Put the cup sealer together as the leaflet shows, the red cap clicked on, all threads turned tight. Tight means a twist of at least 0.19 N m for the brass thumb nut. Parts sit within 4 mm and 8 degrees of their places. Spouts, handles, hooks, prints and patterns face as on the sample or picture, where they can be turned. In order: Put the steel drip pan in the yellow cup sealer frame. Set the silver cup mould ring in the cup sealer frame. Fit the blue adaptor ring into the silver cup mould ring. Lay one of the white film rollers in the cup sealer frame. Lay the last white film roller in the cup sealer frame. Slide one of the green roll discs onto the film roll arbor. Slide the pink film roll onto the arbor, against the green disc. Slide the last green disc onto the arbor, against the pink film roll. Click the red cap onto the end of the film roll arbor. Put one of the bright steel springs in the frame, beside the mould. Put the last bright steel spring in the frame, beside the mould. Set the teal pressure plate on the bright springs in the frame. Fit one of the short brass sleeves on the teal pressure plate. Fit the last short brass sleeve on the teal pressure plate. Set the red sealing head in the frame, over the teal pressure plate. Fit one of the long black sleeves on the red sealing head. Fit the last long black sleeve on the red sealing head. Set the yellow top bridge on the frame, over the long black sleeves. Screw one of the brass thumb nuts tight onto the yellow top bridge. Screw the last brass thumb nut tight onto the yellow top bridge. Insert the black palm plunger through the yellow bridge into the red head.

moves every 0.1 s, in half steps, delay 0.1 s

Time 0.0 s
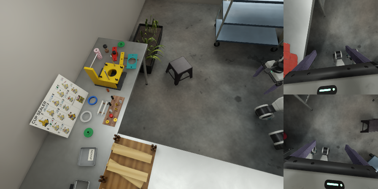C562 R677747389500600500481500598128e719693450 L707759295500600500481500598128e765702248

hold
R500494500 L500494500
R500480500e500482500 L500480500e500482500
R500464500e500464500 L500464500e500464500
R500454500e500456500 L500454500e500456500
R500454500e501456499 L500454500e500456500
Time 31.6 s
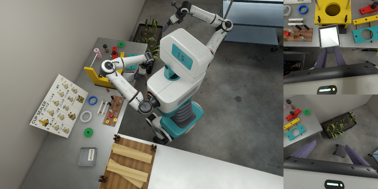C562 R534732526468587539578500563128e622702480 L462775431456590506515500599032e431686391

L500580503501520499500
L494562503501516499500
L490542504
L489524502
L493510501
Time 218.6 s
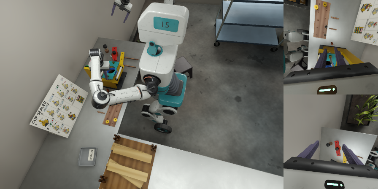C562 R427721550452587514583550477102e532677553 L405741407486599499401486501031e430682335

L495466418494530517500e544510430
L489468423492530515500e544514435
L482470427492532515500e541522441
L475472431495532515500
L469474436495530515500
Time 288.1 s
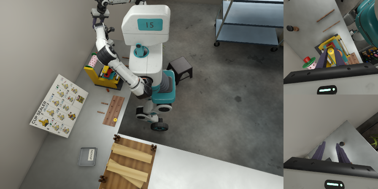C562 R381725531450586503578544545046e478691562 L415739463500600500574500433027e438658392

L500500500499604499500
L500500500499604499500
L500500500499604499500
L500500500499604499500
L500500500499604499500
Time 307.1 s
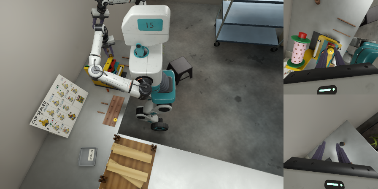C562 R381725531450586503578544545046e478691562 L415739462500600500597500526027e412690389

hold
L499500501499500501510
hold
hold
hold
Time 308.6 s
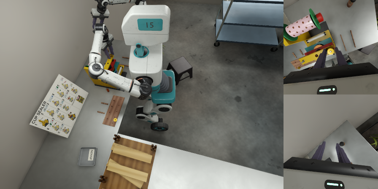C562 R381725531450586503578544545046e478691562 L415740463499600500532501595037e415684389

L500500500501402499500
L500500500501402501500e513474494
L499500499501402501500
L500498500500402500500
L500500500501408499500
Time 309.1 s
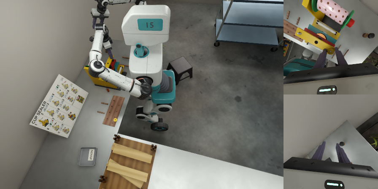C562 R381725531450586503578544545046e478691562 L415739462499600499443500582037e418678388

L500500500501420501500
L500500500501442501500e513480499
L501500501500472500500
L500500500500492500500
hold
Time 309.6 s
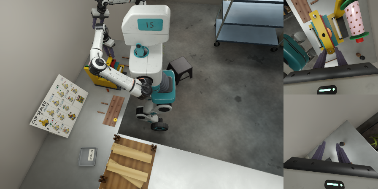C562 R381725531450586503578544545046e478691562 L415740463499600499413499550037e420674388

L499500499500500500463
hold
L500500500
hold
hold
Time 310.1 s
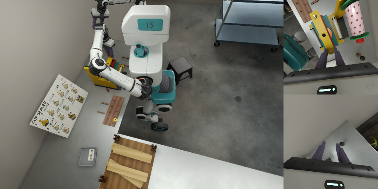C562 R381725531450586503578544545046e478691562 L415740462499600499413500550027e420674388

hold
L499500501500512500500
L499500501500538500500
L499500501500564500500
L499500501500586500500
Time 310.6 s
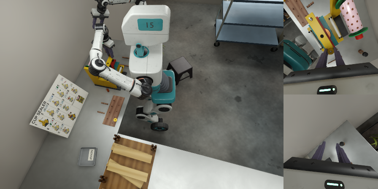C562 R381725531450586503578544545046e478691562 L415740462499600499429500571027e419676388

L499500501500598500500
L499500501499604499500
L500500500499598499500e491518502
L500500500499584499500
L500500500500564500500
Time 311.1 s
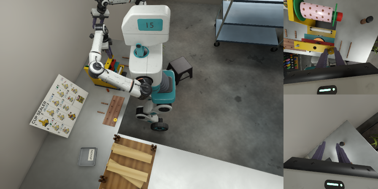C562 R381725531450586503578544545046e478691562 L415740462499600500510500600027e415682388

L500500500500534500500
hold
hold
hold
L501500501500502500514
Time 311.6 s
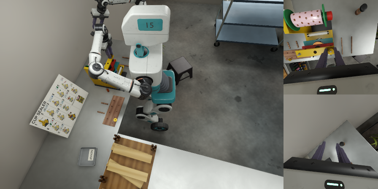C562 R381725531450586503578544545046e478691562 L414740462499600500523500597027e415683388

hold
hold
hold
hold
hold
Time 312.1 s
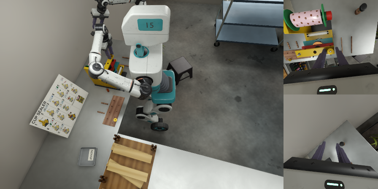C562 R381725531450586503578544545046e478691562 L415740463499600501524500597041e415683388

L499500499
hold
hold
hold
hold
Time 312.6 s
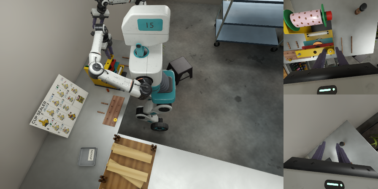C562 R381725531450586503578544545046e478691562 L415740463499600500524500597041e415683388

L500486500
L500470497
L505458485499490501500
L507452472500480500500
L510466458500470500500
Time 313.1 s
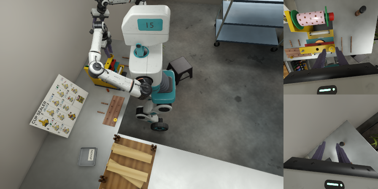C562 R381725531450586503578544545046e478691562 L415731459499600500517500599041e416679386

L512488448499464499500
L511500447499462499500
L511504447500462500500
L511506447500462500500
L511506447499462499500e507486448
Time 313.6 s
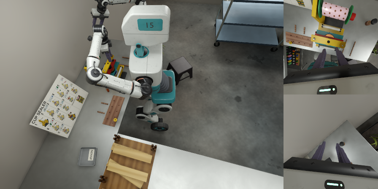C562 R381725531450586503578544545046e478691562 L418730445499600500482500598041e416676371

L509508448499462499500
L509510451500462500500
L508512449500464500500
L508512449499464499500
L506514451499462499500
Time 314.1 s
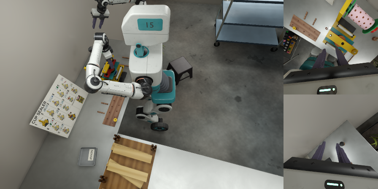C562 R381725531450586503578544545046e478691562 L421733431499600500448500585041e418674356

L504516451500462500500
L504516451500462500500
L504518451500462500500e521498451
L505520452500462500500
L504522451499462499500
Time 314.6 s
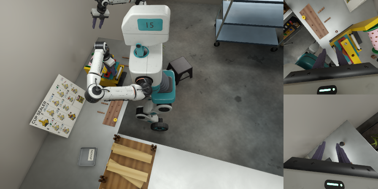C562 R381725531450586503578544545046e478691562 L422738417499600500421499561041e423675342

L502524452499464499500
L501526453500464500500
L499526455500462500500
L499528455500462500500
L498530453500462500500e525510459
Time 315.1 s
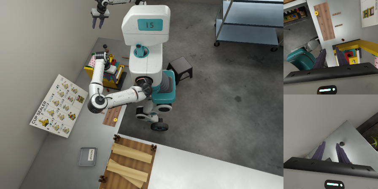C562 R381725531450586503578544545046e478691562 L422745406500600500405500532041e427677332

L498530453500462500500
L499530455500462500500
L499530455497464500500
L499530455497464500500
L499532455500462500500
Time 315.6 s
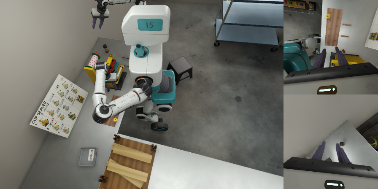C562 R381725531450586503578544545046e478691562 L421754392500600499400500493041e434683318

L498532453500462500500
L498530453500462500500
L499530455500462500500
L499530455499462501500e533522467
L499530455499462501500
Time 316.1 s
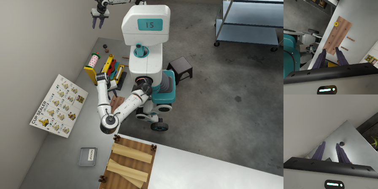C562 R381725531450586503578544545046e478691562 L421763379500600499410500457041e443691307

L498530456500464500500
L499532455500464500500
L498530453499462501500
L498530453497462500500
L498530456499462499500
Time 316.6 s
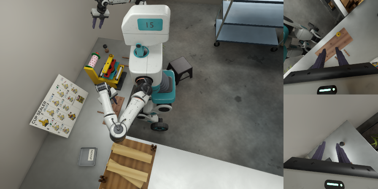C562 R381725531450586503578544545046e478691562 L420771366500600499431500428041e453701299

L498530456500462500500
L499530455500462500503
L498530453499464501500
L499532455499464501500
L499538460500466500500
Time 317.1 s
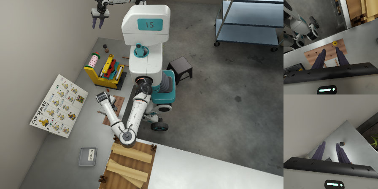C562 R381725531450586503578544545046e478691562 L420780354500600500461500408044e464712294

L497544467500472500500
L498542480499484501500
L499532493
L500516500
L500504500500500500500
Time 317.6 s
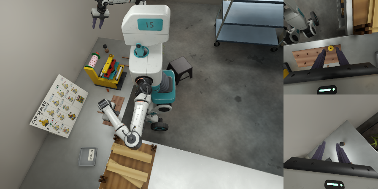C562 R381725531450586503578544545046e478691562 L420789349500600499474500404044e468715293

L500500500
hold
hold
hold
hold
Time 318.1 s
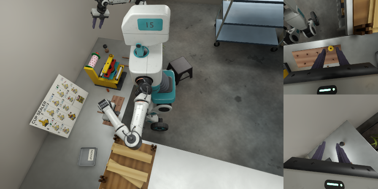C562 R381725531450586503578544545046e478691562 L420789349500600500474500404044e468715293

hold
hold
hold
hold
hold
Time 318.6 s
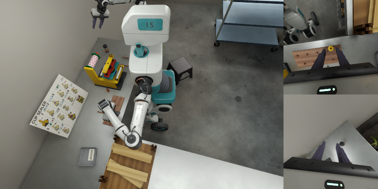C562 R381725531450586503578544545046e478691562 L420789349500600500474500404044e468715293

hold
L500502500
L500510500
L500518500
L501528499
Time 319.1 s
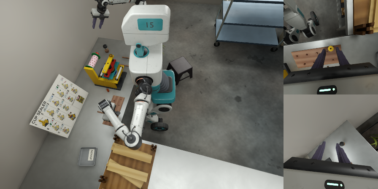C562 R381725531450586503578544545046e478691562 L419791349500600500474500404044e468715293

L501536499
L500532500501498501500
L500520500
L500510500500500500500
hold
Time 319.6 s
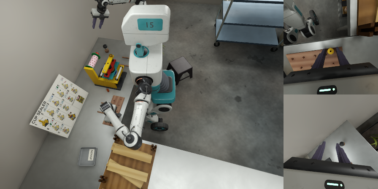C562 R381725531450586503578544545046e478691562 L420798349500600500474500403044e467716293

hold
L503500500500500500460
L501500499500500500460
L500500500500500500460
hold
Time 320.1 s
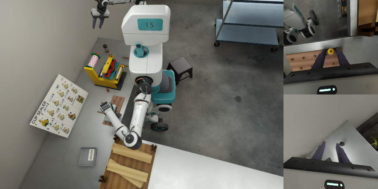C562 R381725531450586503578544545046e478691562 L420798349500600500474500403040e467716293

L500500500500500500460
hold
hold
hold
hold
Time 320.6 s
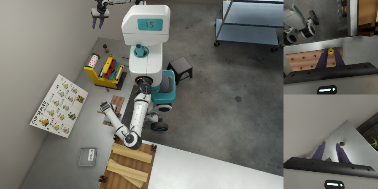C562 R381725531450586503578544545046e478691562 L420798349500600500474500403026e467716293

hold
hold
hold
hold
hold
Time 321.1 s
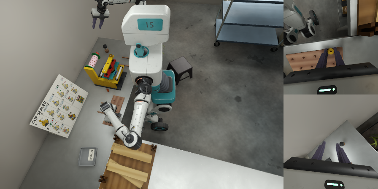C562 R381725531450586503578544545046e478691562 L420798349500600500474500403026e467716293

L500488500
L500472503500498500500
L497452514500492500500
L495438527500484500500
L491438543500474500500
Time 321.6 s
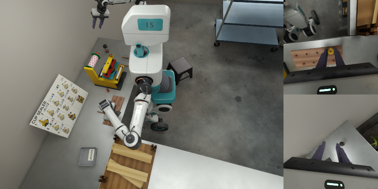C562 R381725531450586503578544545046e478691562 L419789352500600500481500402026e466714293

L490442555500468500500
L489444559501466499500
L489446559501464499500
L489446559500464500500
L489446559500464500500
